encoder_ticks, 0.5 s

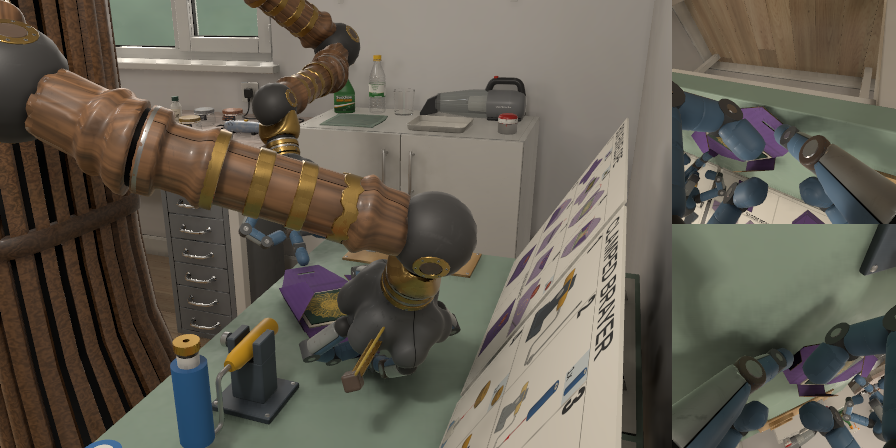R joints 34 67 -100 60 109 -83 -114, 679 -155 15, -43 40 -81, -59 56 59, 15, tips 0 0 178, 34 0 133, 0 34 132, -34 0 132. L joints 71 60 -137 137 13 -60 45, 433 77 23, 40 -38 -84, -61 57 -55, 15, tips 0 0 179, 34 0 132, 0 -34 132, -34 0 132. Torso joints 416. Base. Camera 1005 -827 475, -46 82 -35, 88 48 -2
2430,2813,912,2730,3286,1104,756,15,0,0,178,34,0,133,0,34,132,-34,0,132,2854,2732,489,3602,2198,1361,2557,15,0,0,179,34,0,132,0,-34,132,-34,0,132,416,0,0,2048

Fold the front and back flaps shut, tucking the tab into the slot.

2428,2820,899,2728,3299,1111,752,15,0,-1,179,34,0,132,0,34,133,-34,0,132,2890,2731,449,3593,2146,1410,2562,15,0,0,179,34,0,132,0,-35,132,-34,0,132,416,0,0,2048
